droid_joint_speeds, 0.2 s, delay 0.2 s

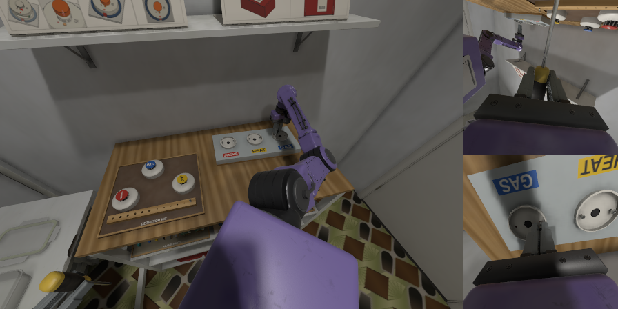R joints 139 127 72 77 -74 -132 51, 170 -762 91, 0 0 -100, 79 62 0, 8. L joints 79 74 76 122 14 -47 -103, 396 80 194, 0 -100 -6, 100 0 0, 28. Torso joints 804. Base. Head -62 49. Camera 86 -70 646, 30 -58 -76, -89 -46 0

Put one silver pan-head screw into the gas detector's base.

[0.05, 0.02, -0.01, 0.02, -0.02, -0.03, 0.01, 1.00, -0.01, 0.01, 0.00, 0.00, 0.01, -0.01, -0.01, 1.00, 0.002, 0.000, 0.000, 0.00, 0.00, 0.00]
